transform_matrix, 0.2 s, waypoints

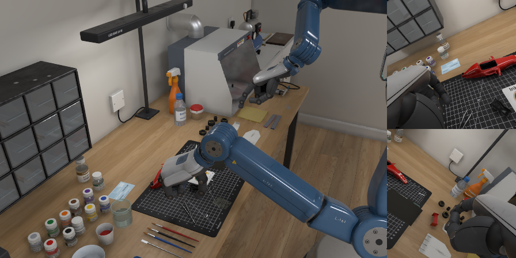R 566 -19 929, -1 0 -100, 100 0 -1, 0, tips 46 111 134, 41 156 173, 8 57 91, -14 53 84, -31 53 77. L 658 474 832, -1 -14 -99, -97 -24 4, 38, tips 22 -23 173, 22 -103 162, 9 -62 105, -14 -57 94, -30 -55 85. Camera 238 1201 1568, 40 -76 -51, -89 -46 -1
right matrix: 0.003 1.000 -0.009 0.566 1.000 -0.003 0.004 -0.019 0.004 -0.009 -1.000 0.929; gripper: 0.000; thumb: 0.046 0.111 0.134; index: 0.041 0.156 0.173; middle: 0.008 0.057 0.091; ring: -0.014 0.053 0.084; little: -0.031 0.053 0.077
left matrix: 0.247 -0.969 -0.007 0.658 -0.960 -0.244 -0.137 0.474 0.131 0.040 -0.991 0.832; gripper: 0.038; thumb: 0.022 -0.023 0.173; index: 0.022 -0.103 0.162; middle: 0.009 -0.062 0.105; ring: -0.014 -0.057 0.094; little: -0.030 -0.055 0.085

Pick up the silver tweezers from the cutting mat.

right index: 0.041 0.155 0.173; middle: 0.007 0.057 0.091
left matrix: 0.367 -0.930 0.036 0.654 -0.915 -0.367 -0.166 0.476 0.167 0.028 -0.986 0.829; gripper: 0.029; thumb: 0.022 -0.029 0.160; index: 0.024 -0.094 0.156; little: -0.029 -0.055 0.085
